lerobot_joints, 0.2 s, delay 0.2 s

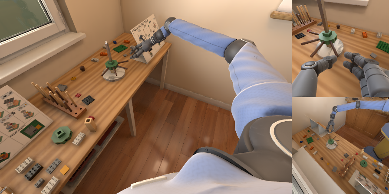R joints 72 51 -72 73 -52 24 143, 991 -307 135, 33 72 -61, 90 -44 -3, 18, tips 0 -21 177, 15 20 178, -15 19 178. Torso joints 586. Base. Camera 128 -38 688, 59 -26 -76, -40 -91 0
{"j1.pos": 72.1, "j2.pos": 50.6, "j3.pos": -71.6, "j4.pos": 73.4, "j5.pos": -52.0, "j6.pos": 24.3, "j7.pos": 142.7, "grip.pos": 12, "thumb_x.pos": 0.0, "thumb_y.pos": -20.9, "thumb_z.pos": 176.8, "index_x.pos": 15.2, "index_y.pos": 20.0, "index_z.pos": 177.7, "middle_x.pos": -15.2, "middle_y.pos": 18.9, "middle_z.pos": 178.2, "t1.pos": 586.0, "forward.pos": 0.0, "left.pos": 0.0, "turn_left.pos": 0.0}

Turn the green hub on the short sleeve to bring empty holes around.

{"j1.pos": 72.2, "j2.pos": 52.3, "j3.pos": -70.7, "j4.pos": 75.6, "j5.pos": -52.8, "j6.pos": 24.2, "j7.pos": 143.5, "grip.pos": 32, "thumb_x.pos": 0.0, "thumb_y.pos": -40.0, "thumb_z.pos": 176.9, "index_x.pos": 15.2, "index_y.pos": 38.3, "index_z.pos": 178.3, "middle_x.pos": -15.2, "middle_y.pos": 38.5, "middle_z.pos": 178.2, "t1.pos": 586.0, "forward.pos": 0.0, "left.pos": 0.0, "turn_left.pos": 0.0}
